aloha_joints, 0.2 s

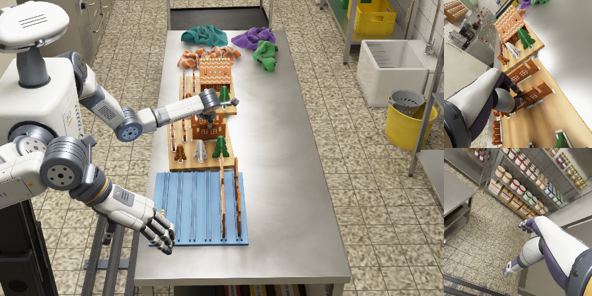R joints 52 117 -26 108 113 -74 5, 366 -507 1430, 0 0 -100, 100 0 0, 96, tips 15 -12 123, 21 106 124, 4 106 125, -13 107 122, -28 104 102. L joints 22 22 18 68 -27 -84 73, 489 615 943, -2 8 -100, 14 -99 -8, 0, tips 16 -37 124, 17 -55 126, 7 -45 63, -11 -43 56, -22 -42 51. Torso joints 898. Base. Camera 511 -1254 2189, 1 81 -59, 100 -1 1
[0.375, 0.390, 0.316, 1.190, -0.470, -1.471, 1.280, 0.00, 0.016, -0.037, 0.124, 0.017, -0.055, 0.126, 0.007, -0.045, 0.063, -0.011, -0.043, 0.056, -0.022, -0.042, 0.051, 0.909, 2.047, -0.460, 1.890, 1.971, -1.288, 0.089, 1.00, 0.015, -0.012, 0.123, 0.021, 0.106, 0.124, 0.004, 0.106, 0.125, -0.013, 0.107, 0.122, -0.028, 0.104, 0.102, 0.898, 0.000, 0.000, 0.000]

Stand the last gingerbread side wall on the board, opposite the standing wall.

[0.373, 0.386, 0.314, 1.176, -0.472, -1.457, 1.291, 0.00, 0.017, -0.049, 0.120, 0.018, -0.044, 0.121, 0.007, -0.045, 0.063, -0.011, -0.043, 0.056, -0.022, -0.042, 0.051, 0.910, 2.047, -0.461, 1.890, 1.971, -1.288, 0.088, 1.00, 0.015, -0.012, 0.123, 0.021, 0.106, 0.124, 0.004, 0.106, 0.125, -0.013, 0.107, 0.122, -0.028, 0.104, 0.102, 0.898, 0.000, 0.000, 0.000]
